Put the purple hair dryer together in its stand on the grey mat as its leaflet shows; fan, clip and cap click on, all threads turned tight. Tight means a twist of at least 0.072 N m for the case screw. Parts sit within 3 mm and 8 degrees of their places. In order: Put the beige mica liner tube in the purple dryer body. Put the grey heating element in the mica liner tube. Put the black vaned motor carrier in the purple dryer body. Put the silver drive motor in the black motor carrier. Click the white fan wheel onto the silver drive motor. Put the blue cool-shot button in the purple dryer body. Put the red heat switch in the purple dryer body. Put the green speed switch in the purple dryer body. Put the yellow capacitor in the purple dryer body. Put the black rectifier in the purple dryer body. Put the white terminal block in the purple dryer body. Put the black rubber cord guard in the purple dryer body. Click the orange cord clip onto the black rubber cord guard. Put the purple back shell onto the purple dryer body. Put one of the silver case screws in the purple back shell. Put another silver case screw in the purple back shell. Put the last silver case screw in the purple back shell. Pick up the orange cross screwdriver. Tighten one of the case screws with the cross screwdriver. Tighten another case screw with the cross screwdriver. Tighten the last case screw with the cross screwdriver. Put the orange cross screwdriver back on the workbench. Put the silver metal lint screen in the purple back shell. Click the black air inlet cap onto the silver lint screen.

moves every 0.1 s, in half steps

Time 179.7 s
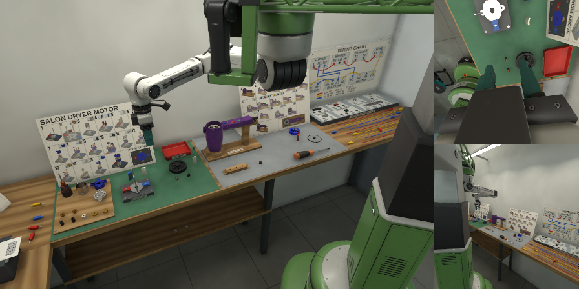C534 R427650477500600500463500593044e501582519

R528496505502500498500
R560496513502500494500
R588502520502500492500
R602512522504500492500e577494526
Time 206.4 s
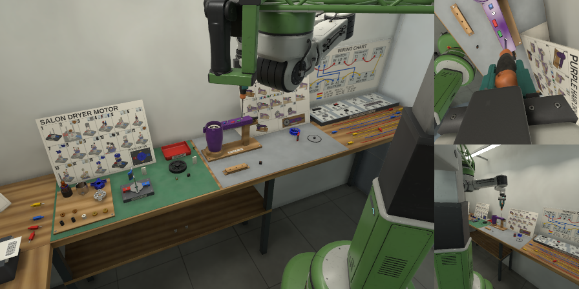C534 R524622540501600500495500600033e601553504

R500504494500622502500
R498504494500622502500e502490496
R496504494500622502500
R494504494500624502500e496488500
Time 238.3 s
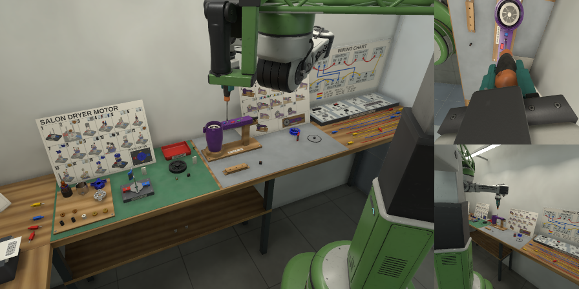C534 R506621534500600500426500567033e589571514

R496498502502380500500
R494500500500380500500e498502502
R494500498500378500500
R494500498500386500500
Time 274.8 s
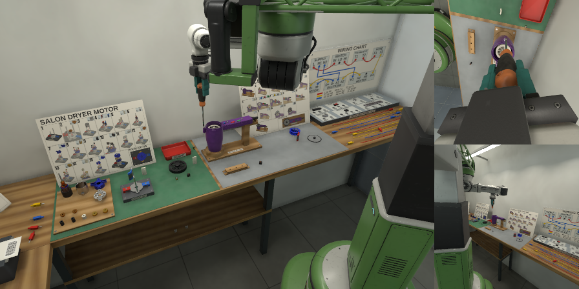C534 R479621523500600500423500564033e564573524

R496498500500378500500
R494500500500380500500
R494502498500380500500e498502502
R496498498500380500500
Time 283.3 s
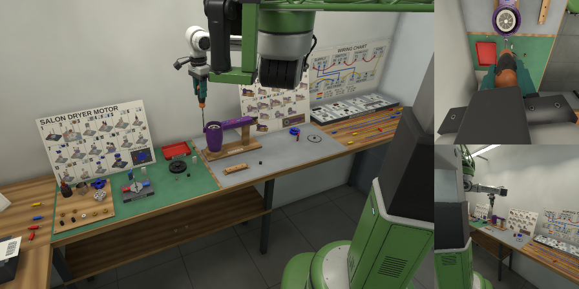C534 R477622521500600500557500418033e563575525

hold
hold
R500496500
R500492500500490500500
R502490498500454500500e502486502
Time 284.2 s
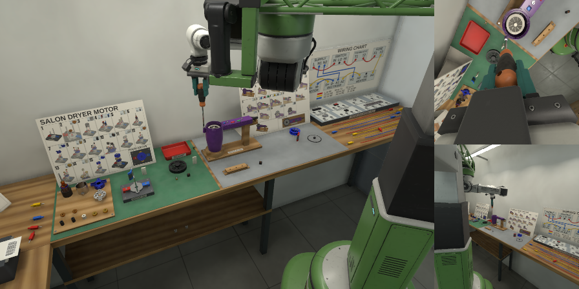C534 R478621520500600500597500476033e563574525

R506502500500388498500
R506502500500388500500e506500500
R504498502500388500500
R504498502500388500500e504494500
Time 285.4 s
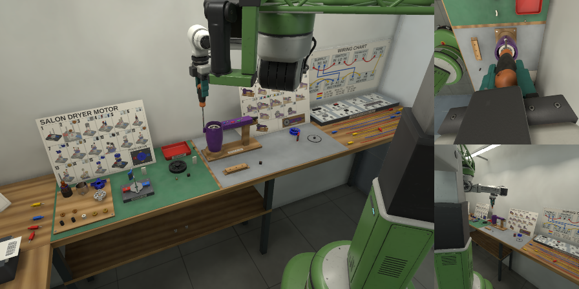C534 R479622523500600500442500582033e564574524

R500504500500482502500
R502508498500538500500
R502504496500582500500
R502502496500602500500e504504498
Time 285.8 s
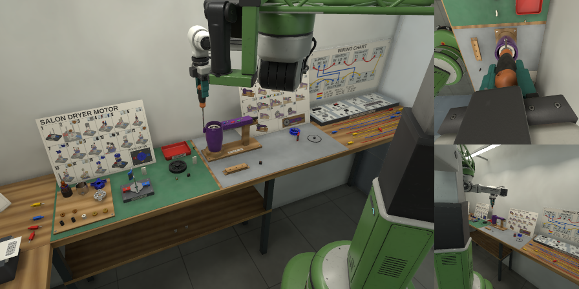C534 R479622522500600500458500591033e564575524

R502502496500606500500
R500502496500606500500e500500500
R500502496500606500500
R498502496502606500500
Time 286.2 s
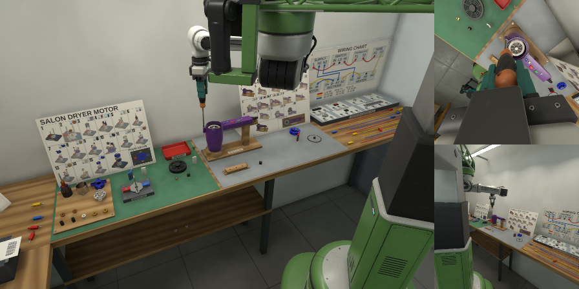C534 R479622521500600500533500594033e564575524

R498502496502608500500e498504500
R498502496500608500500
R498502498500608500500e500502500
R496502498500608500500e498478502
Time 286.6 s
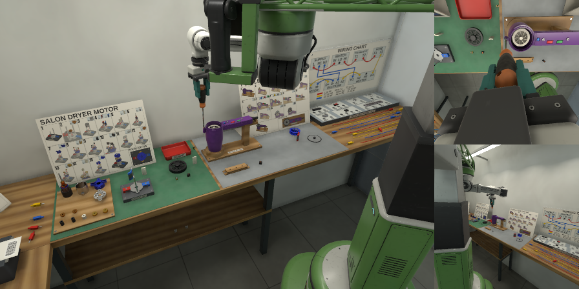C534 R479622521500600500589500545033e564576524

R496502498502602500500e500462504
R498502500502566500500
hold
R500502500
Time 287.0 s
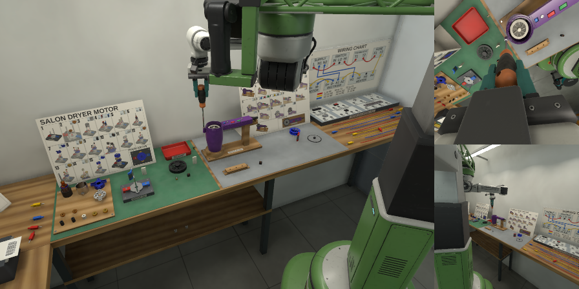C534 R478622520500600500600500500033e564571525

hold
hold
R516480500498496500506
R534460499496488500500
R566456499492476496500e556470483
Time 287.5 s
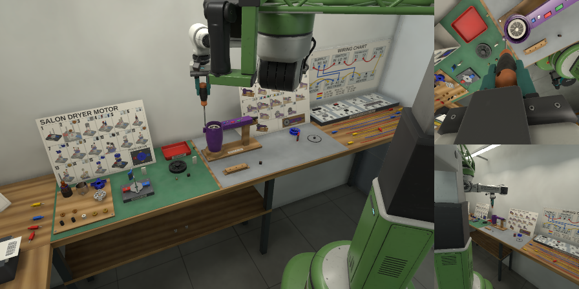C534 R481619520500600499600500503032e567570524

R586476498490466496500e579486472
R600490500490462498500e589480462
R604498500490460498500
R604504500490460496500e585480450
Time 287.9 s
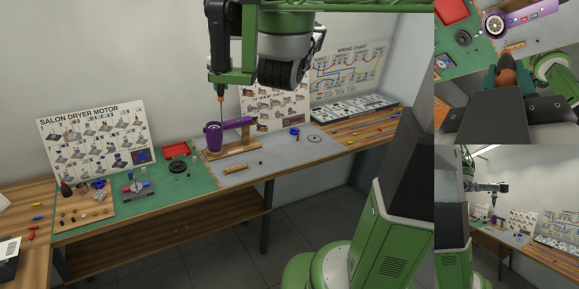C534 R501616520502600492596500529033e585566516

R604508500490462494500e575484450
R604510500490462494500e571466447
R604512500490462494500e571476443
R604512500492462494500e563484443
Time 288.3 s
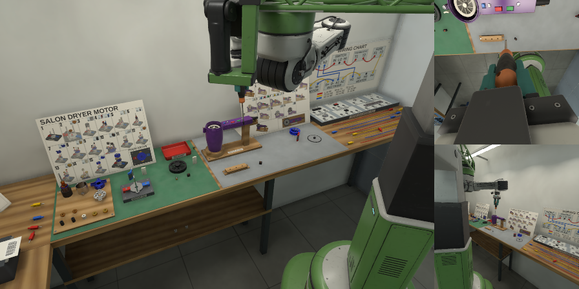C534 R523618520509599487584500555033e601561505

R602518500492462494500e557470441
R602518502494462492500e549466443
R604518502494462490500e545486445
R602522502494462492500e539482445
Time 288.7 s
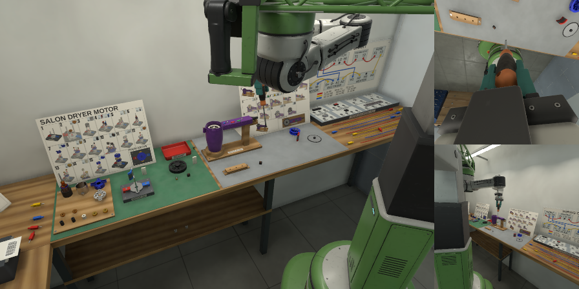C534 R545622521518597485566500575033e612557492

R602524502494462492500e537470443
R602526502496462490500e533480445
R600528502496462490500e531500447
R598530504496462490500e531510447
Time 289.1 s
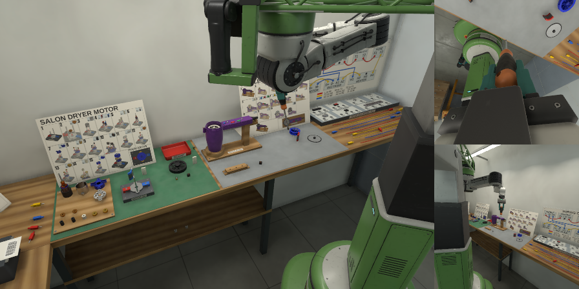C534 R566628521527595487542500591033e620554480

R598532506498462490500e529510445
R598538504498462490500e527510445
R596540504498462490500e521510450
R592544506500462488500
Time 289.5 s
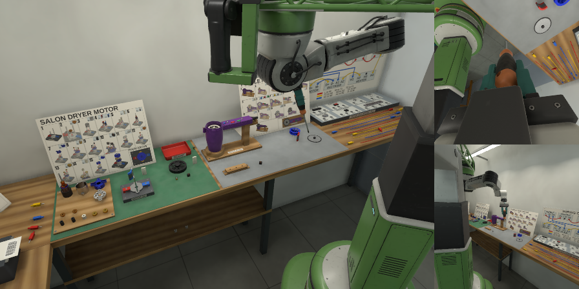C534 R587635522536593494516500599033e625556469

R590548506500462488500
R586554506502462490500
R580560506502462490500
R570570507502462490500
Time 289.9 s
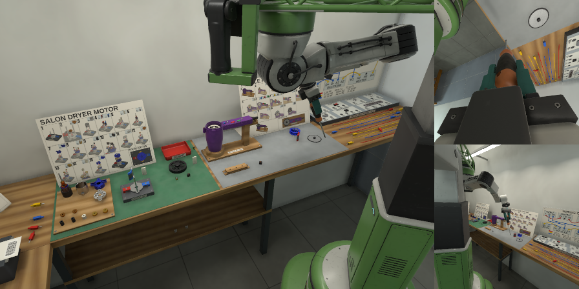C534 R606647523544590505489500599033e629560459

R556576507504462490500
R536570505504468492500
R518558504504476494500
R506548504502486498500
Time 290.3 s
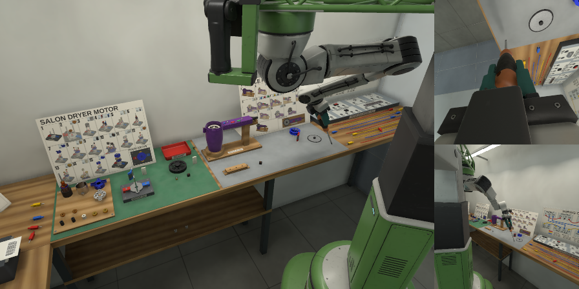C534 R614661524547587517466500594033e630568454

R498540502
R482536496496500512500
R466536489490500524500
R454542483487500534500
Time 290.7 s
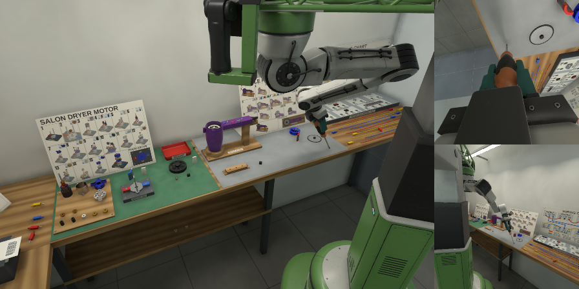C534 R611669524540590515464500593033e630572454

R448552479487500540500
R448558479485500540506
R452560481487500536500
R456562483489500530500
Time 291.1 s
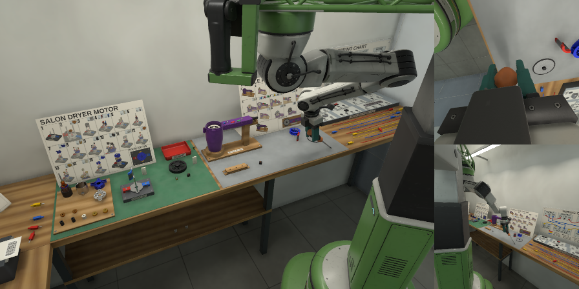C534 R601680520517598507464500593033e630577454

R460564485490500524500
R466568487490500522506e490560496
R474570489492500518506
R482562490496500512500
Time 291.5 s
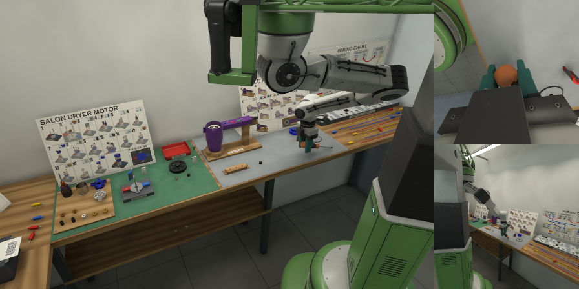C534 R594694517503600501464500593036e628589453

R488552494498500508500
R494530498
R498510500500500500506
R500500500
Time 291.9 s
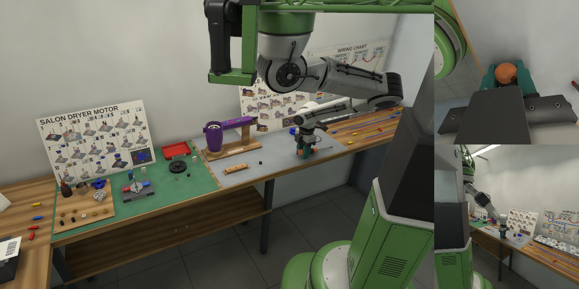C534 R593701516500600500464500593034e626594454

hold
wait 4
R500498500500500500510
R500500500500500500508
R500500500
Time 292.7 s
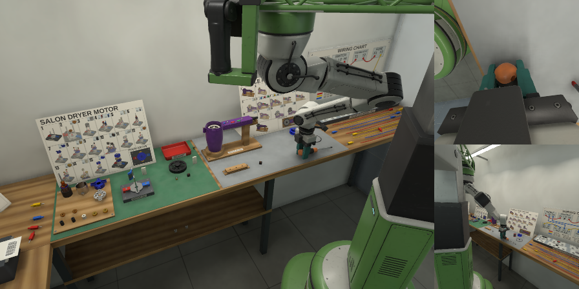C534 R593701516500600500464500593034e626593454

hold
hold
hold
R500494500
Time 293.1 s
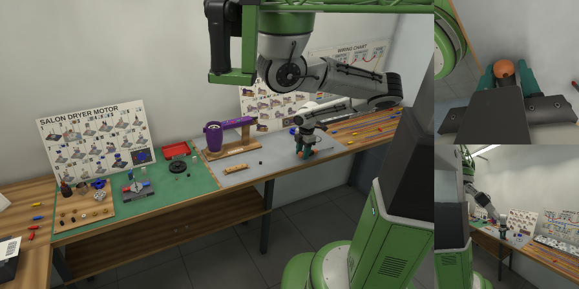C534 R593701516500600500464500593042e626594454

R500482500
R500470500
R500460500
R504452506500510500484
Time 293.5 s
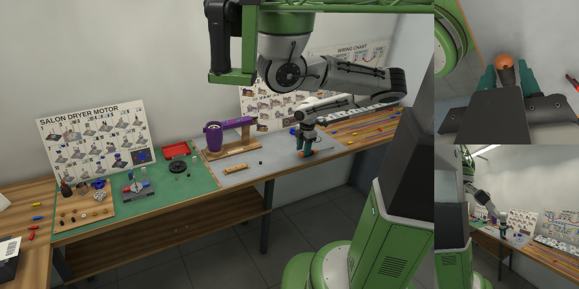C534 R593694516500600500465500594042e628589453

R508450512500526500500
R523452530500542500500
R537458553500558500500
R549468573500568500500
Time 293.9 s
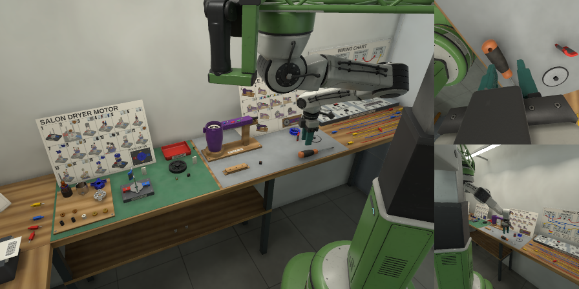C534 R599685525500600501499499600032e629586454

R556480581500570500500
R558492583500570500500
R560502585500572500500
R558510583500570500500
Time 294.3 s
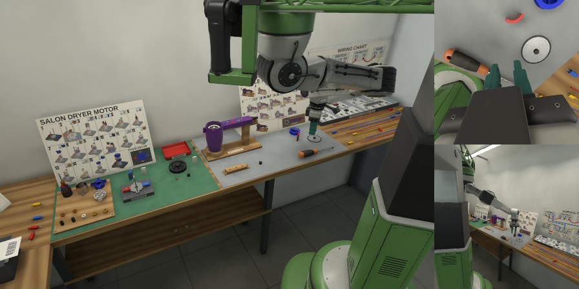C534 R611684542500600500549500587026e625590463

R554518579500568500500
R543524563500558500500
R529528541500544498500e473522541
R516522522502526498500e484512524
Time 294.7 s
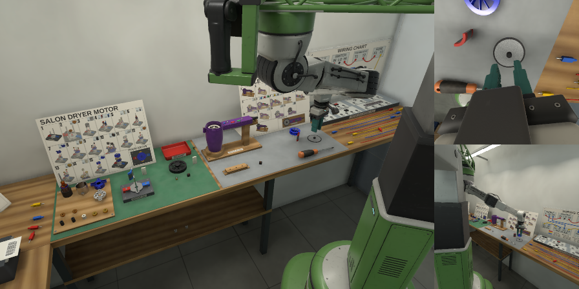C534 R618689554500600499578501563026e618596474

R506512510502510498500
hold
R500500500
hold
R500502500
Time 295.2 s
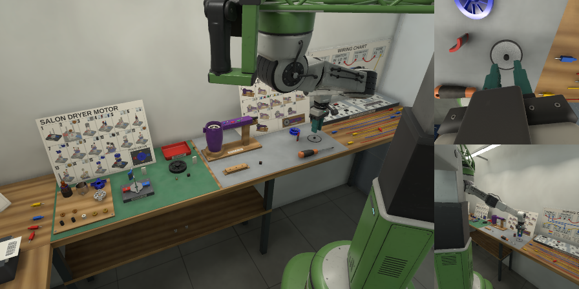C534 R619690554500600500579500561026e618596476

R500518500
R498534500
R498542500
R500542500
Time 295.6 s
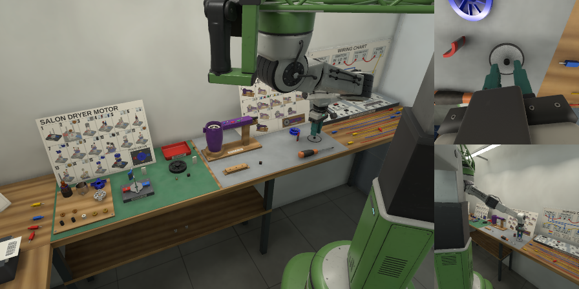C534 R619696555500600500579500561026e615600477

R502534500
R500522500
R500510500
hold
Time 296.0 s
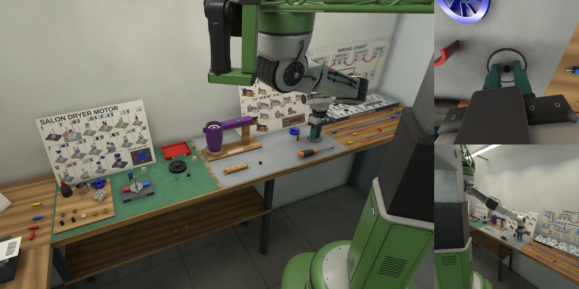C534 R619701555500600500579500561026e613603478

hold
R500498500500502500474
hold
R500500500500500500500
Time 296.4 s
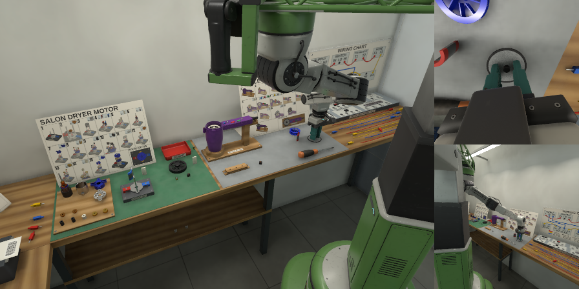C534 R619701555500600500580500561020e613603478

hold
hold
hold
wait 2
R498470500
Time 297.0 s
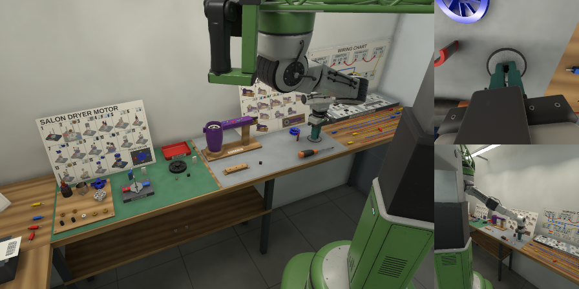C534 R619701554500600500579500561010e613603478

R496438500500502500500e524462490
R488412496500504500500e534444483
R470406493498506502500
R446408487498506502500
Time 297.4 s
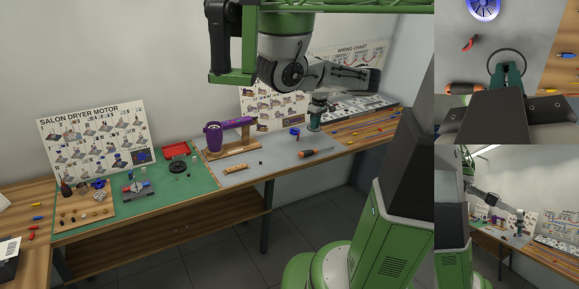C534 R614682554500600500581500558010e619594474

R428420483498506500500
R414434482500504500500
R406444480500504502500e508474498
R400450480500506502500
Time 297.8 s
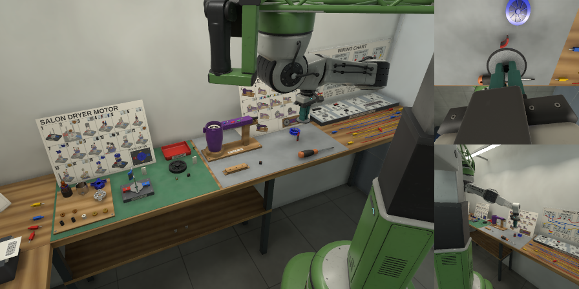C534 R596669550500600501583499555010e623587471

R398456478498506500500
R396462478498506500500
R394468476498506502500
R394472476500506502500e485496532
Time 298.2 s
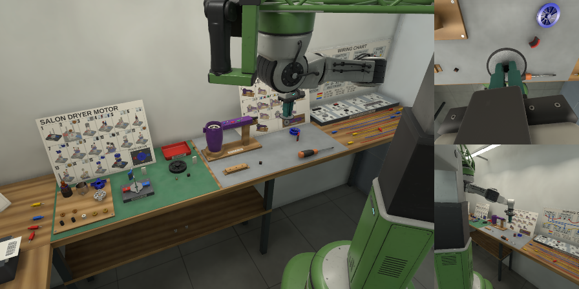C534 R574661545500600500586500551010e622585474

R394472478500504500500
R394474478500504500500
R392478476500506502500
R392482476500506500500
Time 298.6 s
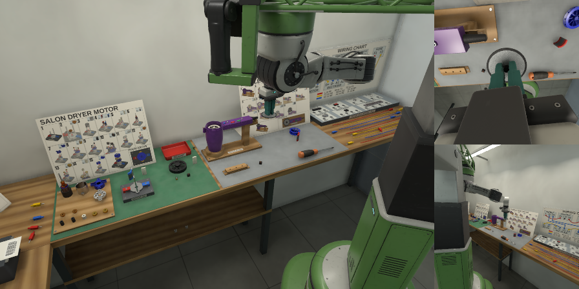C534 R552656540500600500588500548010e617586483

R392484476500506500500
R392484476e451510561
R392486476498504502500e445508563
R392488476498506502500e439510563
